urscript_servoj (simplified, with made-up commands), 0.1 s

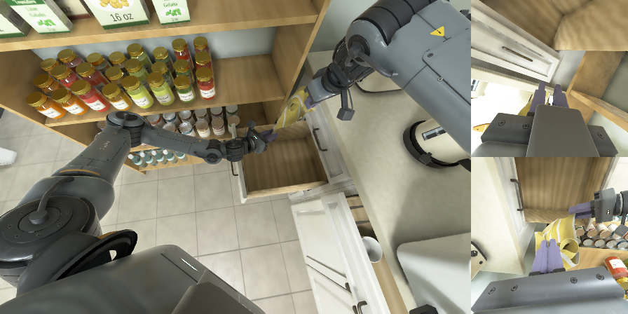R joints 114 5 -108 67 -71 19 102, 624 2 1024, 25 13 -96, -78 61 -12, 5. L joints 52 44 -94 106 24 -35 -104, 584 69 822, 85 -42 -31, 36 90 -24, 19. Torso joints 562. Base. Head 31 69. Camera 208 29 1429, 31 19 -93, 52 -85 0
right: servoj([1.9917, 0.0899, -1.8791, 1.1698, -1.2427, 0.3257, 1.7776])
right: rq_move(242)
left: servoj([0.9160, 0.7604, -1.6477, 1.8506, 0.4267, -0.6021, -1.8221])
left: rq_move(205)
set_torso([0.562])
set_base([0.000, 0.000, 0.0000])
set_head([0.5480, 1.2013])

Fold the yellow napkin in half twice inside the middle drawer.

right: rq_move(236)
left: rq_move(226)
set_base([0.000, 0.000, 0.0001])
